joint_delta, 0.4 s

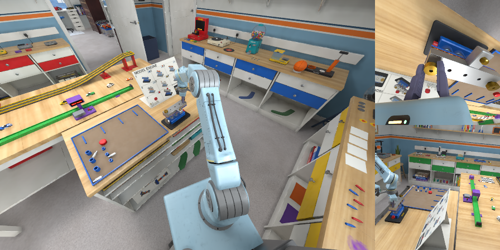R joints 10 52 8 65 -28 75 -85, 706 -73 139, 0 0 -100, -88 47 0, 24. Torso joints 471. Base. Camera 13 157 696, 62 -24 -75, -35 -93 0

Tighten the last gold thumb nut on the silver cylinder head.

R436511382473598514958491 B500500500
